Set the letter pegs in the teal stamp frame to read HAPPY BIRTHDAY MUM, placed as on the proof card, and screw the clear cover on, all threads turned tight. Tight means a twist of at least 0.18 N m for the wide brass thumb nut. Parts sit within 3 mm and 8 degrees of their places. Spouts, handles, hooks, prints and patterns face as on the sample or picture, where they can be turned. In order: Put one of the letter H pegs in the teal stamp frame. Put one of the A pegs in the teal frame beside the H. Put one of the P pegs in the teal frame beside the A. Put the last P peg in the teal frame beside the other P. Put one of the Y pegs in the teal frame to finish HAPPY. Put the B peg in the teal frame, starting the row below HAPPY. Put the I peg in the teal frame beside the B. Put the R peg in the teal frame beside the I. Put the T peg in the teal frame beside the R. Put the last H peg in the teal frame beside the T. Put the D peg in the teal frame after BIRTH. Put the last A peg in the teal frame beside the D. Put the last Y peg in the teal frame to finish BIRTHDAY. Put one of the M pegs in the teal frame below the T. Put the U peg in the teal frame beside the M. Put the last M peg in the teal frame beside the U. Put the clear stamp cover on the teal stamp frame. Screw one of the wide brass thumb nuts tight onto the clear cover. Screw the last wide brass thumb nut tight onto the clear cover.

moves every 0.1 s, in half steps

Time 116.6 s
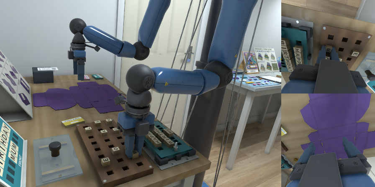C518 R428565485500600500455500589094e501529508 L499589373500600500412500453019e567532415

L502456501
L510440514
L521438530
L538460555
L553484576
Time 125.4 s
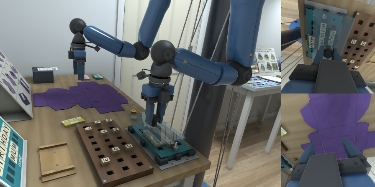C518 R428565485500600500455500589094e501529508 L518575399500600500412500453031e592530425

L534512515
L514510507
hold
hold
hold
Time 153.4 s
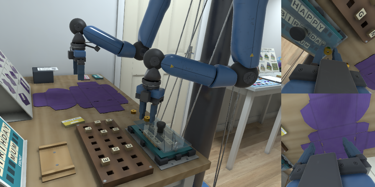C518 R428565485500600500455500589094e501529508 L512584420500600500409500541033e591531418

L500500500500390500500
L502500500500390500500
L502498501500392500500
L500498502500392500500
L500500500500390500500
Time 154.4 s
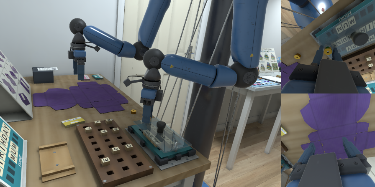C518 R428565485500600500455500589094e501529508 L512584420500600500475500403033e591531418

L500498500500500500467
hold
L500500500
hold
hold
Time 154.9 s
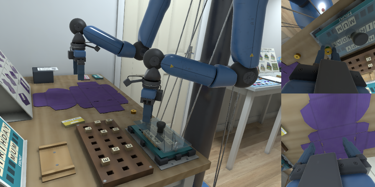C518 R428565485500600500455500589094e501529508 L512584420500600500475500403025e591531418

hold
L500500500500508500500
L500500500500548500500
L500500500500588500500
L500500500500606500500
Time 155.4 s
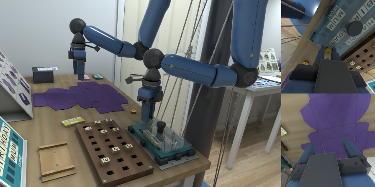C518 R428565485500600500455500589094e501529508 L512584420500600500444500417025e591531418

L500500500500608500500
L500500500500608500500
L500500500500610500500
L500500500500610500500
L500500500500610500500
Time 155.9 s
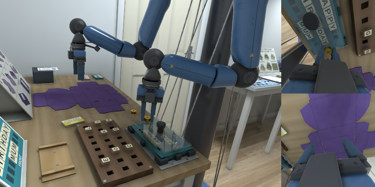C518 R428565485500600500455500589094e501529508 L512584420500600500401500517025e591531418

L500500500500610500500
L500500500500608500500
L500500500500608500500
L500500500500610500500
L500500500500610500500
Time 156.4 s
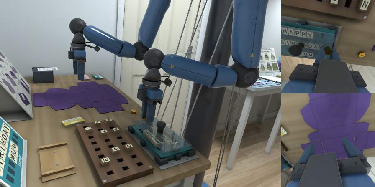C518 R428565485500600500455500589094e501529508 L512584420500600500455500589025e591531418

L498500500500610500500
L498500500500610500500
L498500500500610500500
L498500500500608500500
L498500500500608500500
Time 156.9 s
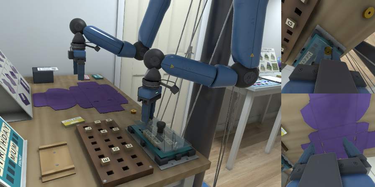C518 R428565485500600500455500589094e501529508 L512584420500600500563500578025e591531418

L498500500500610500500
L500500500500610500500
L500500500500610500500
L500500500500608500500
L500500502500610500500
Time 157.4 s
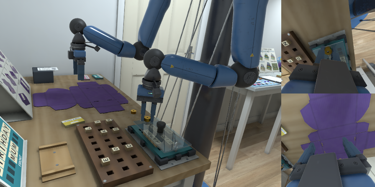C518 R428565485500600500455500589094e501529508 L512584420500600500599500485025e591531418

L500500502500610500500
L500500502500608500500
L500500502500610500500
L500500500500610500500
L500500500500602500510
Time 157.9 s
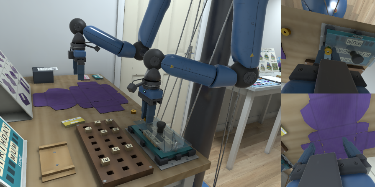C518 R428565485500600500455500589094e501529508 L512584420500600500537500407025e591531418

L500500500500562500508
L500500500500522500500
hold
hold
hold
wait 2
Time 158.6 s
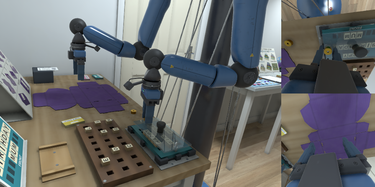C518 R428565485500600500455500589094e501529508 L512584420500600500519500402033e591531418

L500500500500456500500
L500500500500412500500
L500498500500398500500
L500498500500398500500
L500500500500398500500
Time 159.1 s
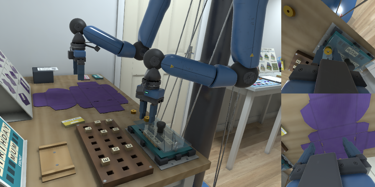C518 R428565485500600500455500589094e501529508 L512584420500600500585500447033e591531418

L500500500500398500500
L500500502500398500500
L502498501500398500500
L502498500500398500500
L500500500500398500500
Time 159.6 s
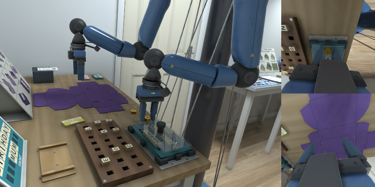C518 R428565485500600500455500589094e501529508 L512584420500600500592500540033e592531418

L500500500500398500500
L500500500500398500500
L500498500500398500500
L500498500500398500500
L500500500500396500500
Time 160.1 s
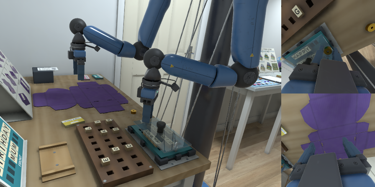C518 R428565485500600500455500589094e501529508 L512584420500600500518500598033e591531418

L500500500500398500500
L500500500500398500500
L500498500500398502500
L500498500500398502500
L500500500502404500500
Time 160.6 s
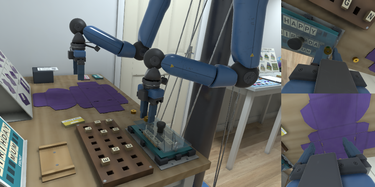C518 R428565485500600500455500589094e501529508 L512584420500600500429500571033e591531418

L500500500502440500500
L500500500500480500500
hold
L500500500500500500467
hold
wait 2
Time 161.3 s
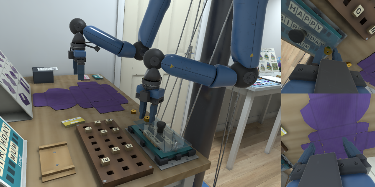C518 R428565485500600500455500589094e501529508 L512584420500600500418500557033e591531418

hold
hold
L500498502500508500500
L500498502500544500500
L500498502500582500500
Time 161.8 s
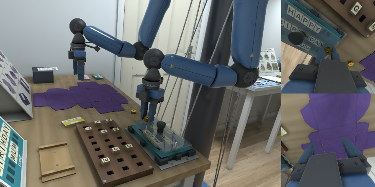C518 R428565485500600500455500589094e501529508 L512584420500600500427500568024e591531418

L500498502500598500500
L500498500500602500500
L500498500500602500500
L500498500500602500500
L500498500500602500500
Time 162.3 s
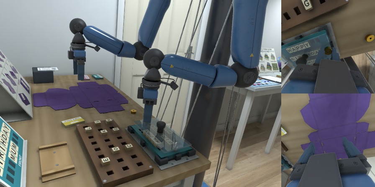C518 R428565485500600500455500589094e501529508 L512584420500600500513500599024e591531418

L500498500500602500500
L500498500500602500500
L500498500500604500500
L500498500500602500500
L500498500500602500500
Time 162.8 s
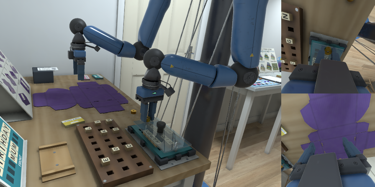C518 R428565485500600500455500589094e501529508 L512584420500600500589500545024e591531418

L500498500500602500500
L500498500500602500500
L500498500500604500500
L500498500500604500500
L500500500500604500500
